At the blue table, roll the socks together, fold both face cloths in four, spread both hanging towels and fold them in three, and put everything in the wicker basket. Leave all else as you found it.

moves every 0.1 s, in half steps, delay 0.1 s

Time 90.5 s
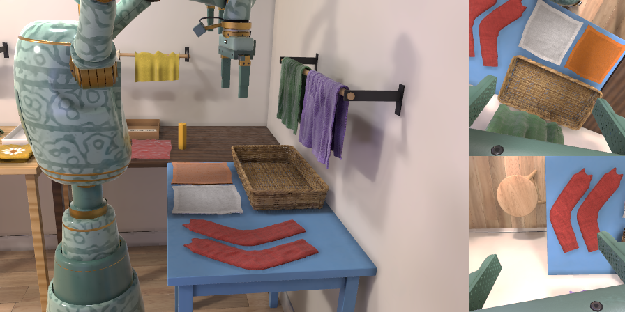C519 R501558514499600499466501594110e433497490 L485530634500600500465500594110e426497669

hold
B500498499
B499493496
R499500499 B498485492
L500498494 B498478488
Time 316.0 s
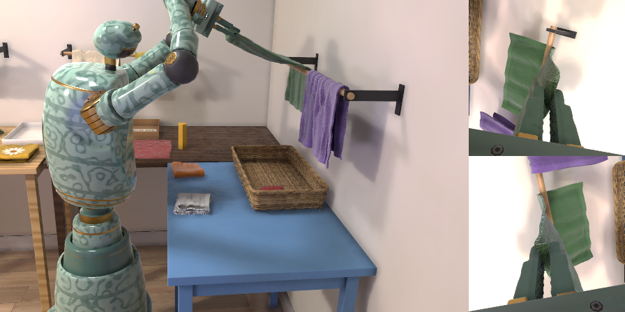C519 R504530622587547513454588493009e464548558 L495531681587547514546412507009e440547732

L497496500
R499500499500500500500
hold
hold
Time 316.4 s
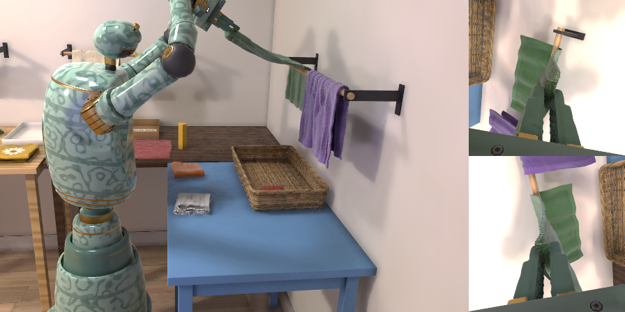C519 R504529622584553513448585492009e463545559 L495529681584553513552415508009e438544731

hold
hold
hold
hold
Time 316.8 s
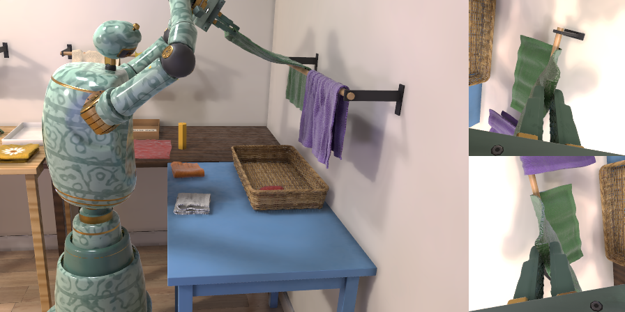C519 R503529622584553512448585492009e463545559 L495529682584553513552415508009e438544731

hold
B497500500
B489500500
B476500500
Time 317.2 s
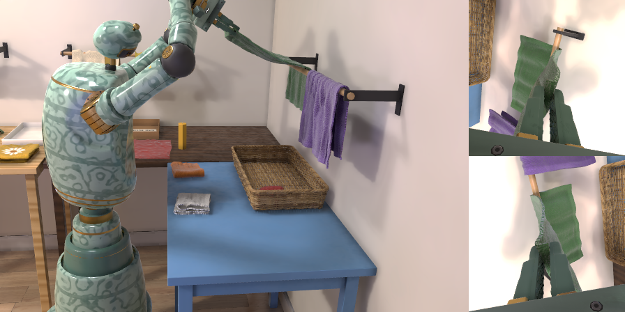C519 R503529622584553512448585492009e461545559 L494529682584553513552415508009e436544730

B463500500
B452500501
B444500501
B438500500
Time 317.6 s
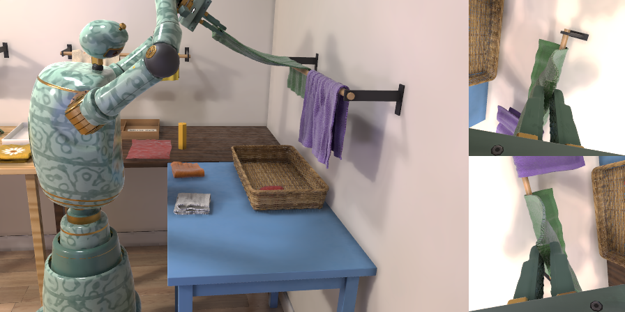C519 R490529620584553512448585492009e449545557 L481529679584553513552415508009e424544729

B434500500
B434500501
B436500501
B440500500
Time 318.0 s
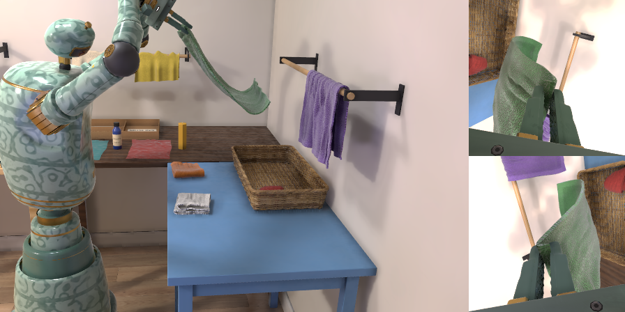C519 R459529616584553513448585492009e416545552 L450529675584553513552415508009e390544723

B448500500
R503500500 B458500500
B470500500
B481500500
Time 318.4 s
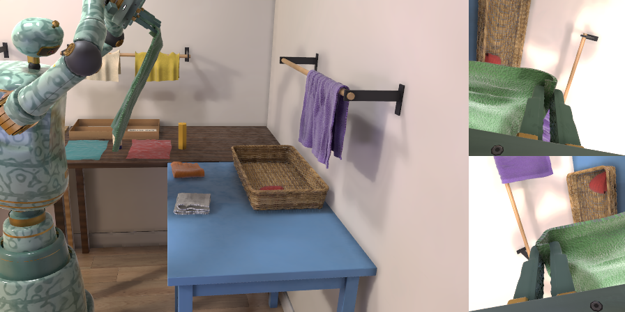C519 R438529612584553513448585492009e397545549 L429529671584553513552415508009e372544720

hold
hold
hold
hold
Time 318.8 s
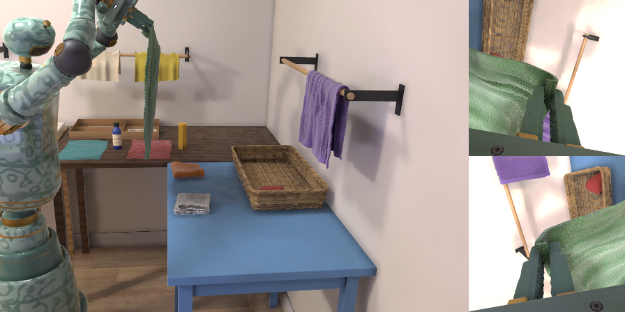C519 R436529612584553513448585492009e396545549 L427529671584553513552415508009e370544720

hold
hold
hold
hold
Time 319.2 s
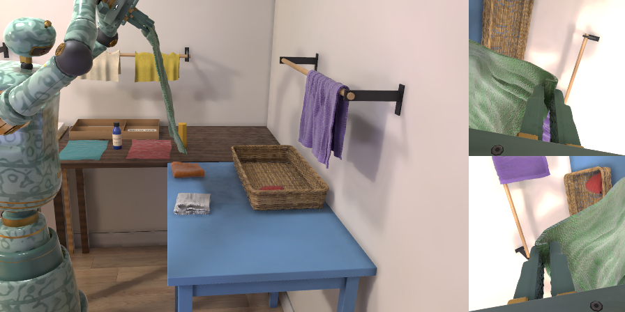C519 R436529612584553513448585491009e396545549 L427529671584553513552415508009e371544720

hold
hold
hold
B500499500
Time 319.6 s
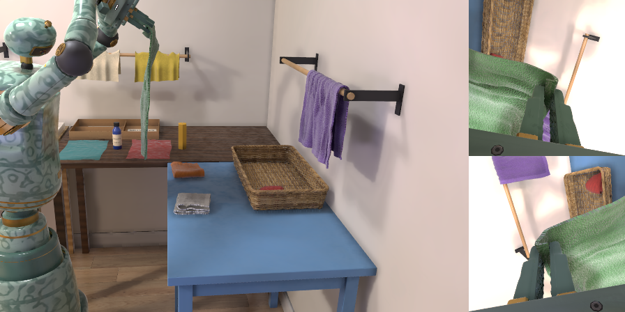C519 R436529612584553513448585491009e396545549 L427529671584553513552415508009e371544720

B500495500
B500487500
B500479500
B500472499
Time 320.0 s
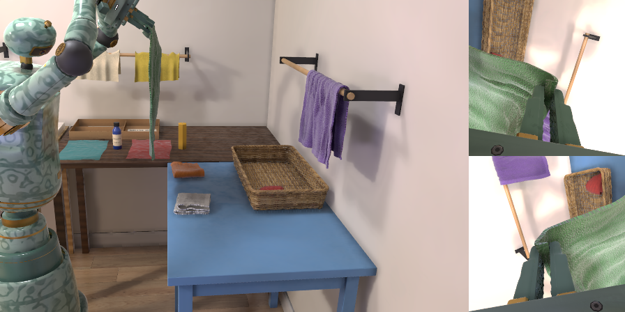C519 R436529611584553512448585491009e396545546 L427529670584553513552415509009e371544718

B500464499
B499459499
B499454500
B500449500
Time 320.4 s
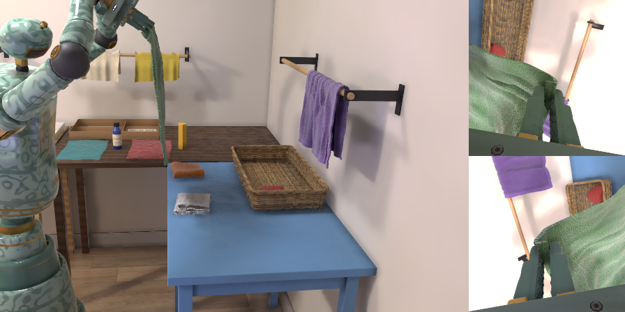C519 R439529593584553512448585492009e399545527 L430529652584553513552415508009e374544699

B500444499
B500442499
B499440499
B499440499
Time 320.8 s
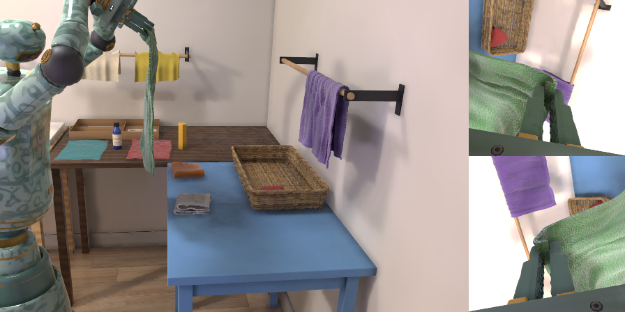C519 R442529573584553512448585492009e401545510 L433529632584553513552415508009e377544681

B499440499
B500441499
B500445499
B500448499
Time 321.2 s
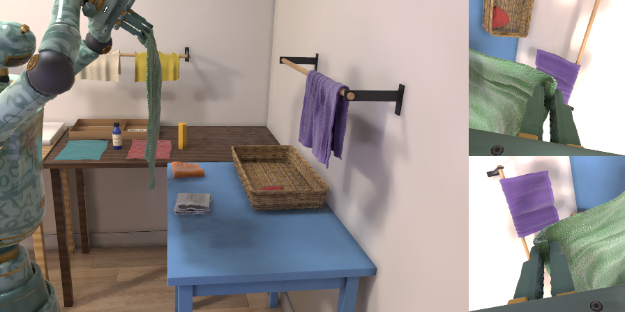C519 R446529544584553512448585492009e406545479 L437529603584553513552415508009e382544650

B500452499
B500457500
B500463500
B500470499
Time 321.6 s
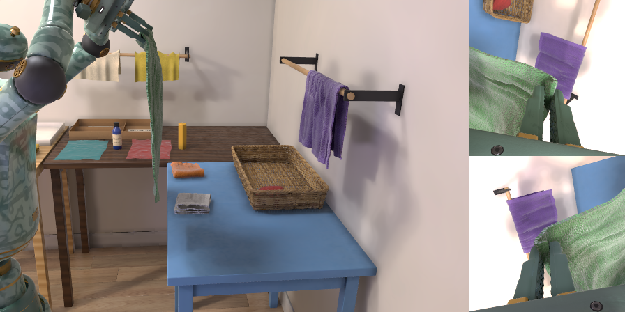C519 R449529527584553512448585492009e408545464 L440529586584553513552415508009e384544636

B499478499
B499485500
hold
hold
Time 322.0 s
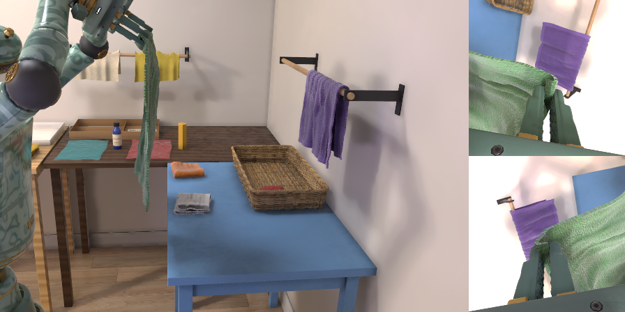C519 R450529516584553512448585492009e409545454 L442529576584553513552415508009e385544625

hold
hold
hold
hold
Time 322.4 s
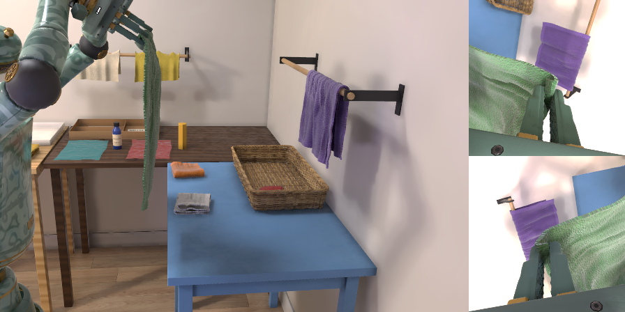C519 R450529517584553512448585492009e409545454 L442529576584553513552415508009e386544625

hold
hold
hold
hold
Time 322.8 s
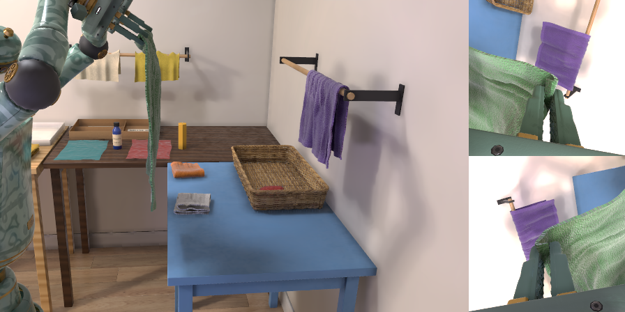C519 R450529517584553512448585492009e409545454 L442529576584553513552415508009e386544625

hold
hold
hold
hold
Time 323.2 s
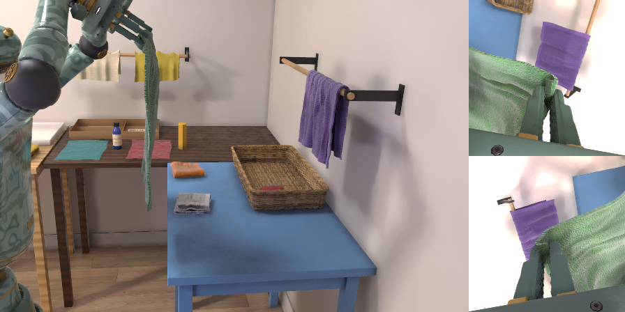C519 R450529517584553512448585492009e409545454 L442529576584553513552415508009e386544625

hold
hold
hold
hold
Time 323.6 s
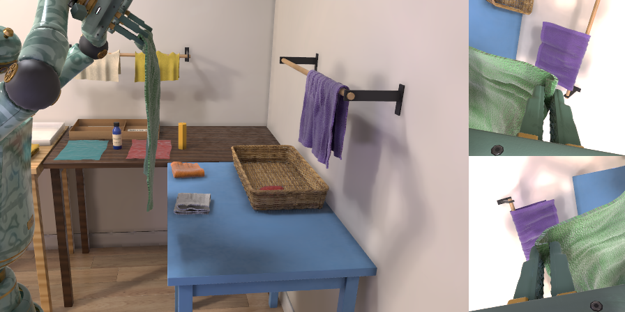C519 R450529517584553512448585492009e409545454 L442529576584553513552415508009e386544625

hold
hold
hold
hold
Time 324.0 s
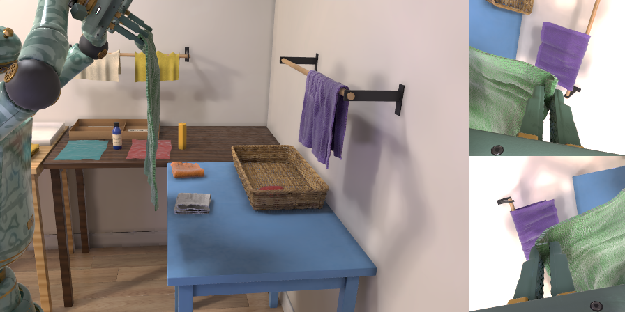C519 R450529517584553512448585492009e409545454 L442529576584553513552415508009e386544625

hold
hold
hold
hold
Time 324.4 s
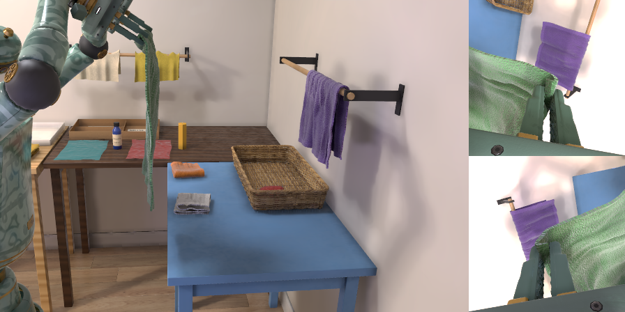C519 R450529517584553512448585492009e409545454 L442529576584553513552415508009e386544625

hold
hold
hold
hold
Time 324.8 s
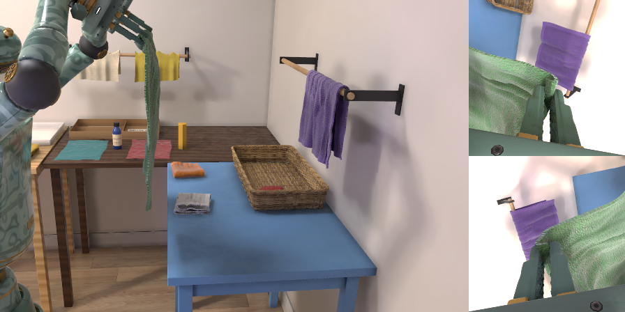C519 R450529517584553512448585492009e409545454 L442529576584553513552415508009e386544625

hold
hold
R500508500500500503500 L500508500500500503500
R500520500 L500520500
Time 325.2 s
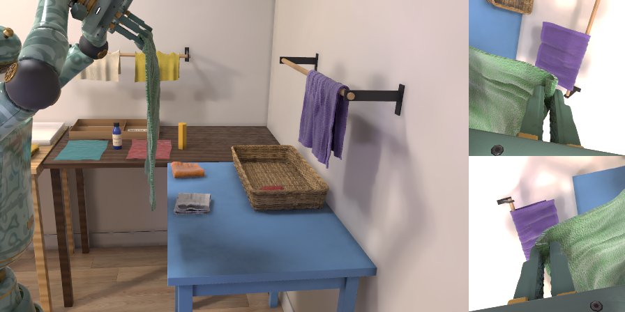C519 R450529517584553512448585492009e409545454 L441529576584553513552415508009e386544625

R501536499498500504500 L501536501498500504500
R506550498500500506500 L503550500500500506500
R506564498500500506500 L504564502500500506500
R509574498500500506500 L506574500500500506500
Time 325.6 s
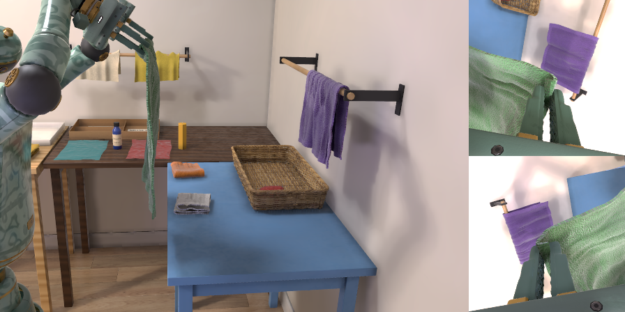C519 R451538516582556512445583492009e411550450 L442538576582556512555417508009e387548629

R509584498500498506500e522552480 L506584500e519546521
R509590498500498506500e524558482 L507588502500500506500e520550520
R509592498500500506500e519556483 L507592502500500506500e517550519
R509592498500500506500e517554483 L504592502500498506500e515550516
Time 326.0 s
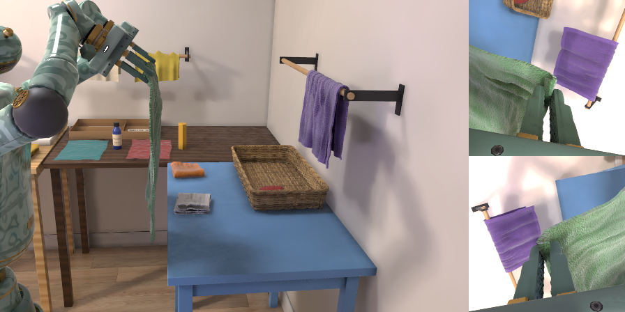C519 R453553516580558512442581491009e414558447 L444553576580558512557419509009e390555632

R506588498498500504500e514554485 L504588502500500506500
R506584498500500506500e512552487 L506582500500500506500e509536508
R506580498500500506500e508548488 L504580502500500506500e509544513
R503576497500500506500e508550491 L500578500498500504500e511552512
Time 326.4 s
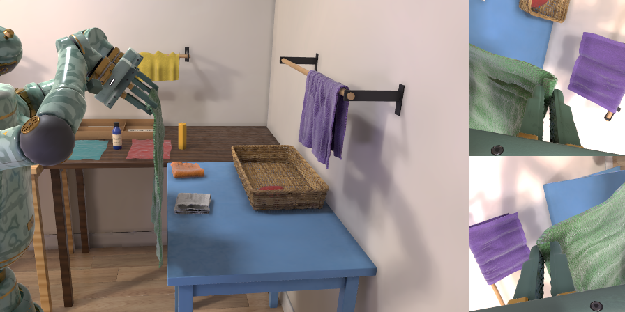C519 R454572516578561512440579491009e418570444 L445572576578561512561421509009e392566636

R501580499498500507500 L500582500498500507500e512558508
R503580500498500507500 L503578500498500507500
R501582499500500506500 L503582500500500506500
R501582499500500506500 L500582500500500506500
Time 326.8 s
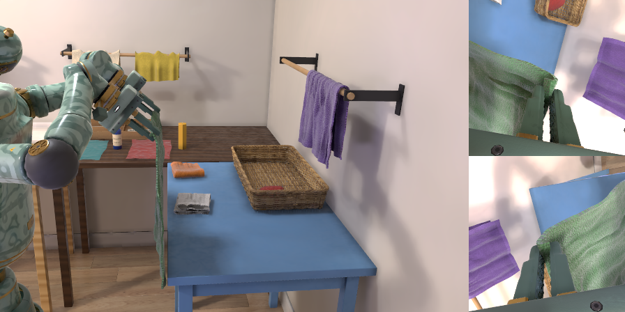C519 R455589515575565512436576490009e419580442 L446589576576564512564424510009e394577638

R501582499500500506500 L500582500500500506500
R503580497498500504500 L503580500500500506500e501564504
R503578497498500504500e495560494 L503578500500500506500e500566503
R503576497500500506500e493558495 L503574500500500506500
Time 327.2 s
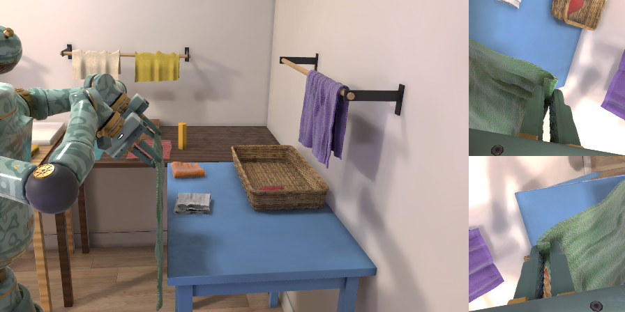C519 R456609515573568511433574490008e418595440 L446609576573568511567427510009e395592639

R504574499500500506500e492554497 L503572500500500506500
R507570499500500506500 L506570500498500504500
R511566501498500504500 L511568504498500504500
R517568501498500504500 L517570504498500504500
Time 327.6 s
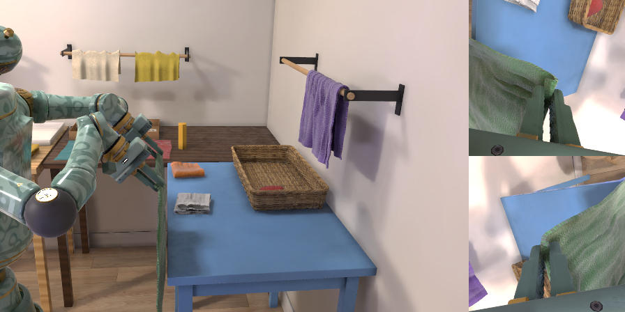C519 R457625515570571511430571490008e416606439 L448624577570571511570429511008e393604639

R527568503500500506500 L527568503500500506500
R535570504500500506500 L534568505500500506500
R539568505 L539566505
R541562507500500503500 L541564507498500504500
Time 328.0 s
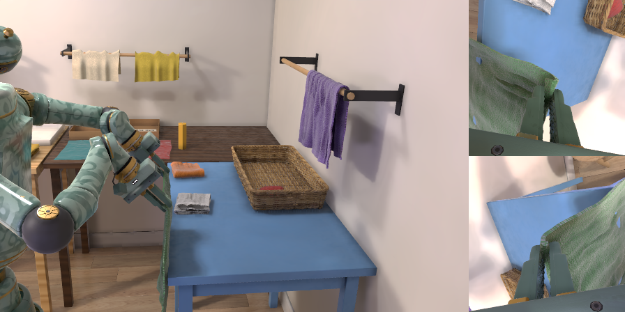C519 R464639515567573510427568489008e415614440 L454639578567573511573432511008e392613638

R539554505501500504500 L539556505
R534546505500500506500 L535546504498500504500
R525534504 L527532503
R517520504500498503500 L515520502498502504500
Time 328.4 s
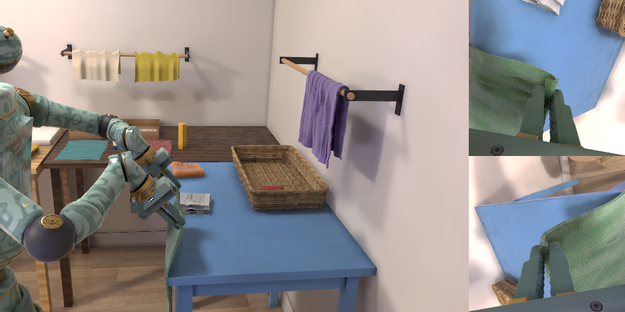C519 R471650516565576510425566489008e414618442 L461650579565575511574434512008e391617636

R507508502 L506510500
L501500499500500500500
R500498500 L499498499
hold
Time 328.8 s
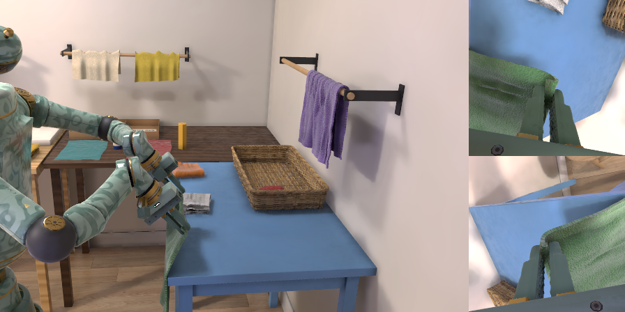C519 R473653517564576510424564488008e414619443 L463653579564577510576436512008e392617635

hold
R499502499 L500504500
R499518499499500501500e501528504 L500518500e500532497
R500538500e502556506 L500536500e502560496
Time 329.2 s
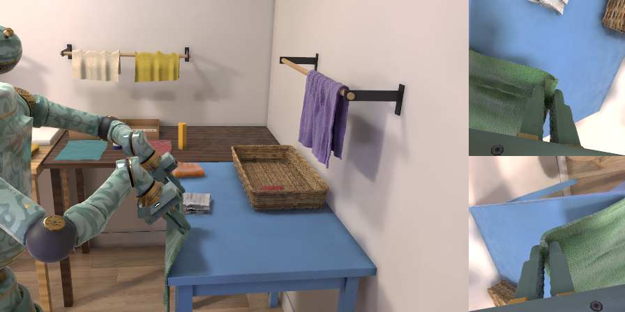C519 R473653517564576510425565488008e414621443 L464654579564576510576436512008e391620635

R501552501e504570504 L501552501500500503500e503576497
R501550501e504568502 L501550501e503574497
R497548500e504568502 L497548500e503574497
R497536500e507562502 L497536500500500497500e504568499
